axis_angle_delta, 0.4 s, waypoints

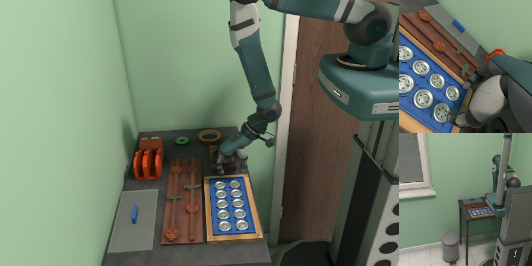R 422 13 899, 2 0 -100, 100 -1 2, 31, tips 15 15 124, 15 78 126, 7 43 74. Base. Camera 510 860 1550, 1 -86 -51, -100 3 -6

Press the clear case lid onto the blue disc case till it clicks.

position: 1.0 0.3 2.1; rotation: -0.01 0.00 1.00 0.5; gripper: 3.0; thumb: 0.0 0.0 0.0; index: -0.1 0.0 0.0
base: 0.0 0.0 0.0
